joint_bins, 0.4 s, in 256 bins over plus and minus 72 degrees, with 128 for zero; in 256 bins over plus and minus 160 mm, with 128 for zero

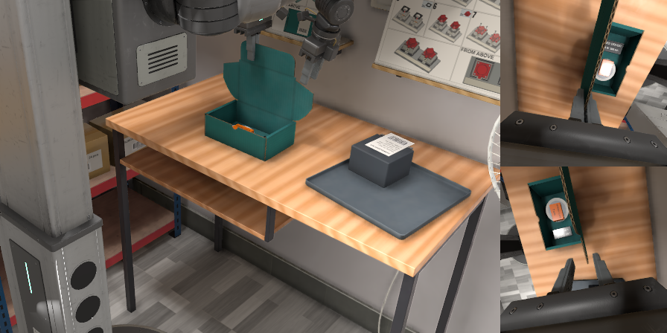R joints 98 18 -119 79 -50 17 -115, 611 -124 1018, 4 26 -96, 100 2 5, 35. L joints 101 -1 -125 69 -60 20 -107, 612 69 1025, 4 0 -100, -100 -2 -4, 2. Torso joints 861. Base. Camera -614 -887 1584, 68 52 -51, 63 -77 5

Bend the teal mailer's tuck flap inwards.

128 128 128 128 128 128 128 80 130 134 130 162 133 83 151 0 128 128 128 128
